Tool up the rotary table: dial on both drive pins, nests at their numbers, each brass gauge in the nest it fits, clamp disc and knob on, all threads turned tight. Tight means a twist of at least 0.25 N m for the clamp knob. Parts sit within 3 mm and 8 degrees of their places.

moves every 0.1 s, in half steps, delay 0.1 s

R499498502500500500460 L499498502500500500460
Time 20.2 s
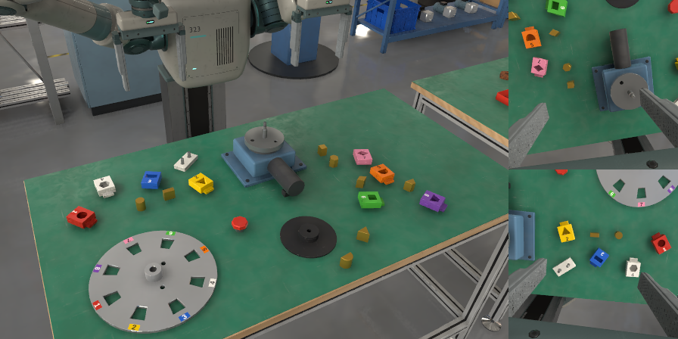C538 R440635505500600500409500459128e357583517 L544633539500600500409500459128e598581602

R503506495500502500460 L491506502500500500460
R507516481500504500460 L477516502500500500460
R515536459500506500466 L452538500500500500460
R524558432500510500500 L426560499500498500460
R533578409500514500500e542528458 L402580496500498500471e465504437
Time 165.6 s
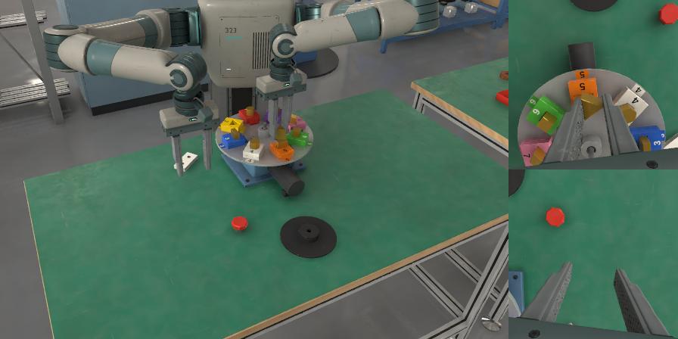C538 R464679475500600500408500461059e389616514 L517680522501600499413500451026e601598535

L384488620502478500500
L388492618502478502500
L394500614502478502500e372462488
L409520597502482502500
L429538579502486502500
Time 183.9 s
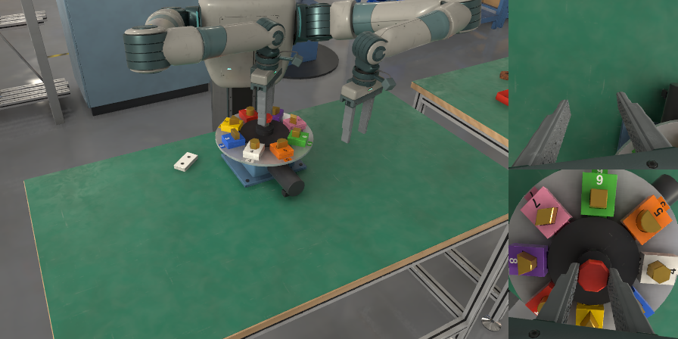C538 R511686547500600500456500410040e438611504 L575687528500600499425500434066e646610573

R496498500498630502500
R496498500498636502500e500458512
R496498500498638502500
R496498500498638502500e502458514
R496498502500638502500
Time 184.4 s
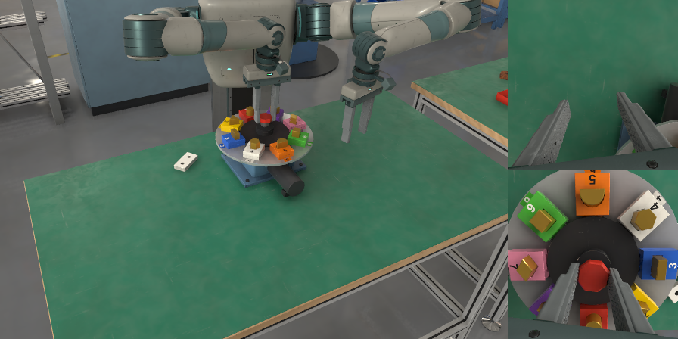C538 R511686547500600500402500479040e438604506 L575687528500600500425500434066e646610573

R496498502500638502500e503456516
R496498502500638502500
R496498502500638502500e507454520
R496498502500638502500
R496498502500638502500e505454520
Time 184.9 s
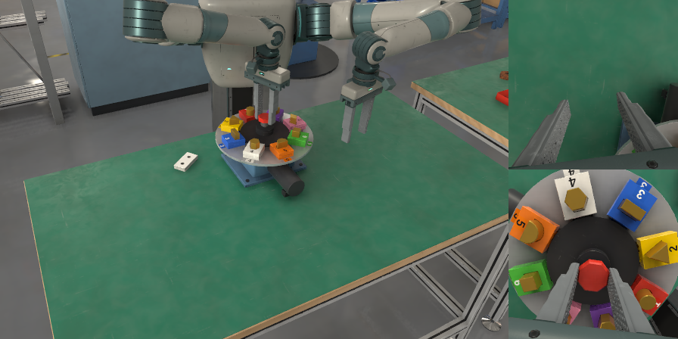C538 R511686547500600500430500571040e438595509 L575687528500600499425500434066e646610573

R496498502500638502500
R496498502500638502500e507454524
R496498502500638500500
R496498502500638500500e509450530
R496498502500638500500
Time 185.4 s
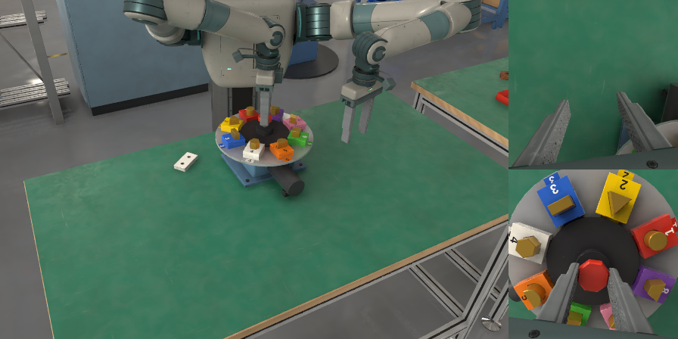C538 R511686547500600500523500597040e440585514 L575687528500600500425500434066e646610573

R496498502500638500500e513446534
R496498502500638500500
R496498502500638500500e519446539
R496498502500638500500
R496498500500634500500e526444547
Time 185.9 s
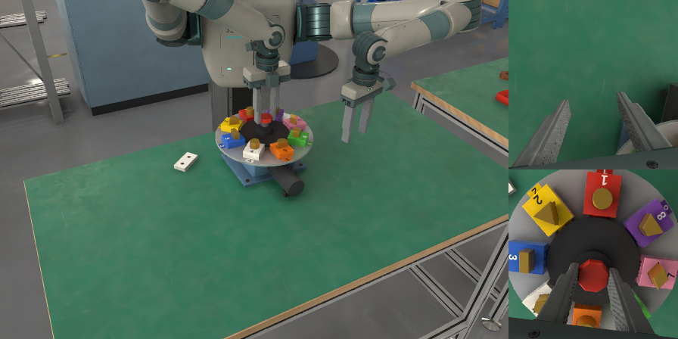C538 R511686547500600500594500533040e443574522 L575687528500600500425500434066e646610573

R496498500500620500500
R496498500500598500500
R496498500500564500500
hold
hold
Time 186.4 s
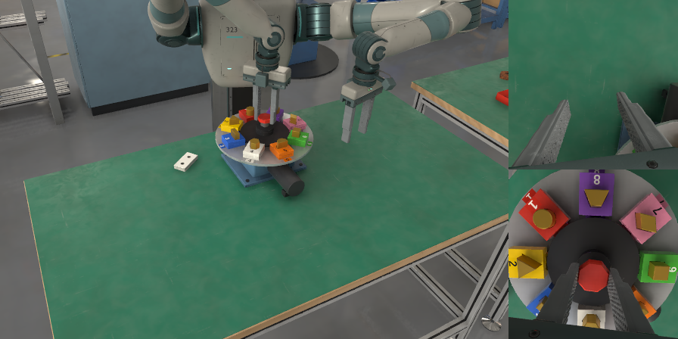C538 R511686547500600500589500455040e448564530 L575687528500600499425500434066e646610573

hold
hold
R498498502
hold
hold
hold
R498498502500500500500
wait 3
R498498502500500500516
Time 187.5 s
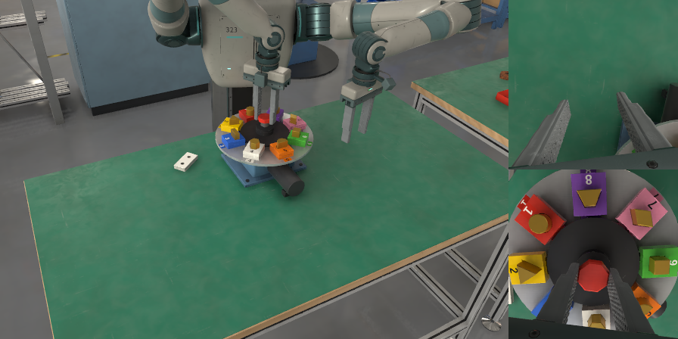C538 R511686547500600500587500450040e448563531 L575687528500600499425500434066e646610573

R498498502500494500500
R496498500500484500500
R496500500500462500500
R496500500500438500500
R498500502500408500500
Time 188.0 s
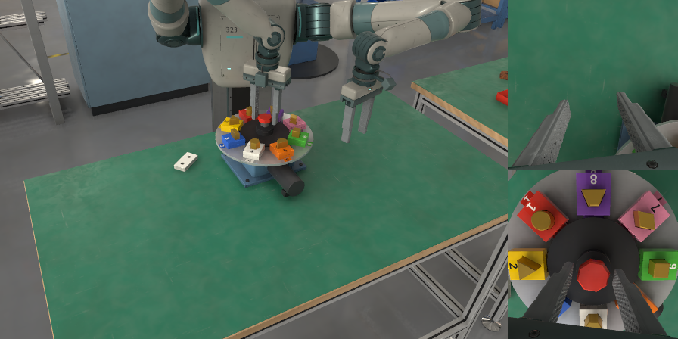C538 R510686547500600500591500458056e447564530 L575687528500600499425500434066e646610573

R498498502500384498500
R498498502500368498500
R496500502500362500500e476560453
R498500502500360500500
R498500502500360500500
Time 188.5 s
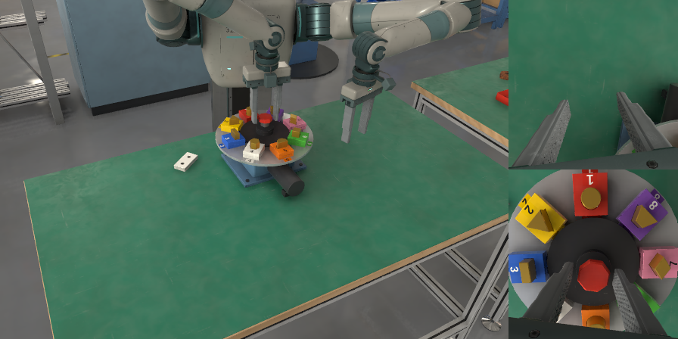C538 R510686547500600500593500537056e442575521 L575687528500600499425500434066e646610573

R498498502500360500500e487556464
R498498502500360500500
R498498502500360500500
R498500502502360500500e493554472
R498500502502358500500
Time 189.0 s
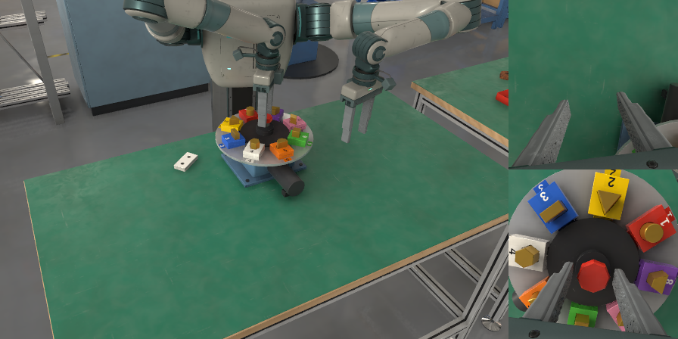C538 R510686547500600500516500599056e440586513 L575687528500600499425500434066e646610573

R498500502502358500500
R498500502500360500500e493548476
R498498502500360498500
R498498502500360498500e495540484
R496498502500360500500
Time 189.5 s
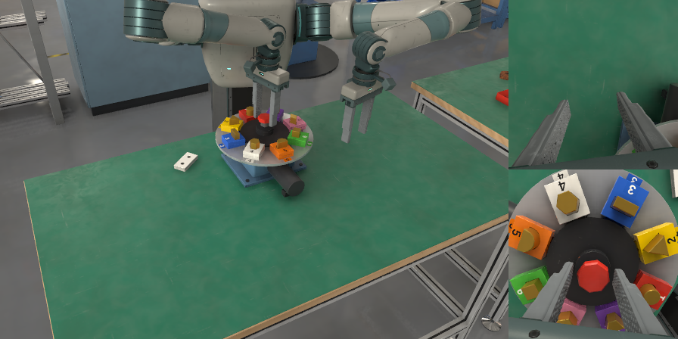C538 R511686547500600500424500565056e439596508 L575687528500600499425500434066e646610573

R498498502500360500500
R498500502500360500500e502544486
R498500502500360500500
R498500500500362500500
R498498502500378500500e500534490
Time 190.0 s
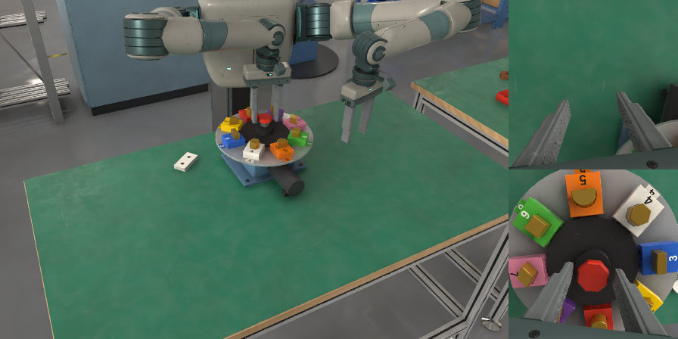C538 R511686547500600500405500469056e438605505 L575687528500600499425500434066e646610573

R498498502500398500500
R498498502500428500500
R498500502500452500500
hold
R498500502498490500460
